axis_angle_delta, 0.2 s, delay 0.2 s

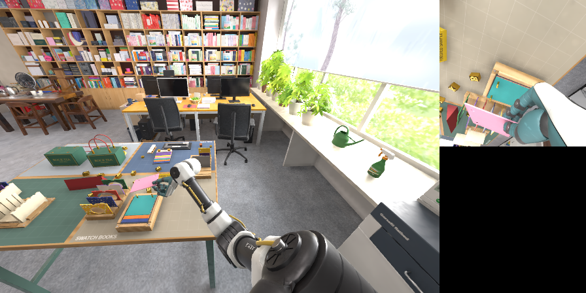R 619 -208 181, 80 59 -10, -18 9 -98, 0, tips 15 38 125, 24 51 126, 6 53 126, -10 41 61, -22 40 55. Base. Head -46 32. Camera 55 -67 712, 59 -60 -54, -72 -70 0

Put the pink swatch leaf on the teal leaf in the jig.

position: 0.0 -0.1 0.0; thumb: 0.1 0.8 -0.2; index: -0.1 -0.4 -0.2; middle: 0.0 -0.2 -0.1; ring: 0.0 0.0 0.0; little: 0.0 0.0 0.0
base: 3.1 10.2 -7.1
head: 0.1 0.0
